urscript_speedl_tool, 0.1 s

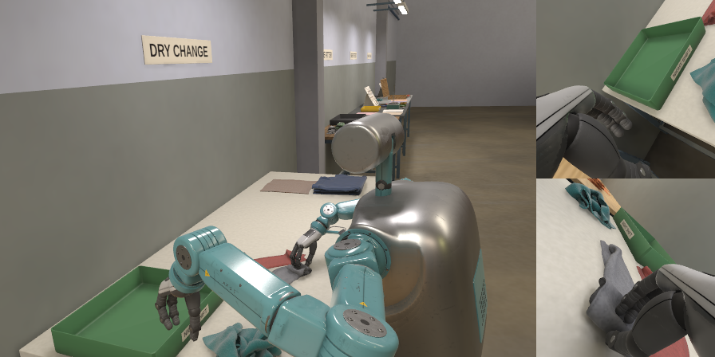R 92 717 1397, -22 96 -15, -80 -26 -54, 22, tips 15 28 124, 21 66 125, 4 65 125. L -187 479 700, 1 100 0, 73 -1 -68, 50, tips 15 -15 125, 21 -79 125, 4 -79 125. Base. Camera 1539, -1 26 96, 100 5 0

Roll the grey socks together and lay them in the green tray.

speedl(in_tool([0.001, 0.002, 0.007, 0.00, 0.00, 0.00]), a=5) # right
rq_move(218) # right
set_thumb([0.000, 0.011, 0.000]) # right
set_index([0.000, -0.015, 0.000]) # right
set_middle([0.000, -0.011, 0.000]) # right
speedl(in_tool([0.000, 0.000, 0.000, 0.00, 0.00, 0.00]), a=5) # left
rq_move(122) # left
set_thumb([0.000, 0.000, 0.000]) # left
set_index([0.000, 0.000, 0.000]) # left
set_middle([0.000, 0.000, 0.000]) # left
set_base([0.000, 0.000, 0.00])
